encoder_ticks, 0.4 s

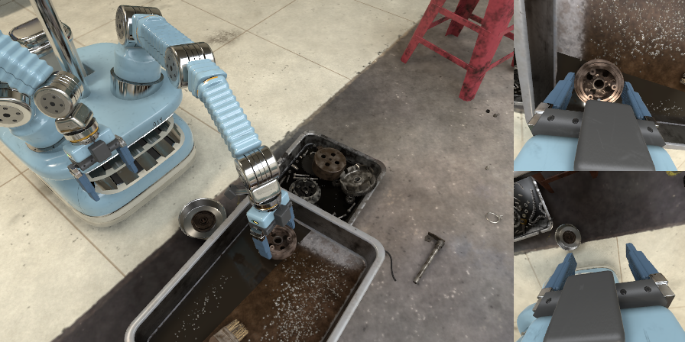R joints -53 5 -39 137 -39 33 43, 405 -171 386, 29 0 -96, 0 -100 0, 94. L joints -19 78 -8 33 -19 62 28, 741 10 270, 25 2 -97, 8 -100 0, 88. Torso joints 22. Camera 1022 -371 1090, -42 47 -77, 76 66 -1
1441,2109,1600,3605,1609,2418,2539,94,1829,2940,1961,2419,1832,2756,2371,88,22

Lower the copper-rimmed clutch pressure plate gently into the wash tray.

1442,2109,1600,3605,1610,2418,2538,94,1830,2942,1961,2419,1832,2753,2371,72,22
